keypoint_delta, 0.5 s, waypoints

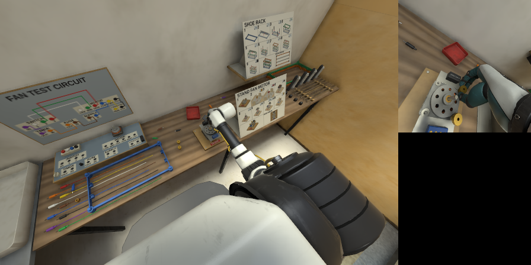R 82 660 542, 0 100 0, -33 0 94, 13, tips 15 33 123, 24 60 125, 6 62 125, -10 41 57, -22 41 52. Base. Head -29 55. Camera 1553, 0 82 57, 100 0 0

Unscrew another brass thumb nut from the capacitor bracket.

R501500502481499491517500506t501497500i500503500m500503500r501499500l501499501 B500500500
